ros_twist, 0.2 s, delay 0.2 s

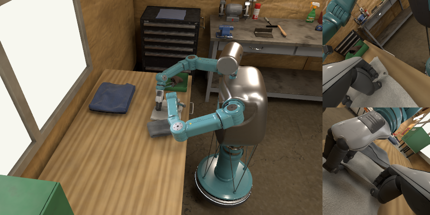R 554 -53 838, 0 1 -100, 7 100 1, 3, tips 16 41 121, 20 60 124, 4 59 123. L 436 -47 838, 0 0 -100, 6 100 0, 5, tips 14 -41 122, 19 -60 124, 4 -61 123. Base. Camera 299 1286 1979, 14 -76 -64, -98 -19 1

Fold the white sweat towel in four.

right_twist: {linear: {x: 0.000, y: 0.008, z: -0.002}, angular: {x: 0.00, y: 0.00, z: 0.00}}
right_gripper: {position: 0.000}
right_thumb: {thumb_x: 0.002, thumb_y: 0.005, thumb_z: -0.002}
right_index: {index_x: -0.001, index_y: -0.006, index_z: -0.001}
right_middle: {middle_x: -0.001, middle_y: -0.008, middle_z: -0.001}
left_twist: {linear: {x: 0.004, y: 0.005, z: 0.000}, angular: {x: 0.00, y: 0.00, z: 0.00}}
left_gripper: {position: 0.000}
left_thumb: {thumb_x: 0.000, thumb_y: -0.005, thumb_z: -0.001}
left_index: {index_x: 0.000, index_y: 0.005, index_z: -0.001}
left_middle: {middle_x: 0.000, middle_y: 0.005, middle_z: -0.001}
cmd_vel: {linear: {x: 0.000, y: 0.000}, angular: {z: 0.00}}
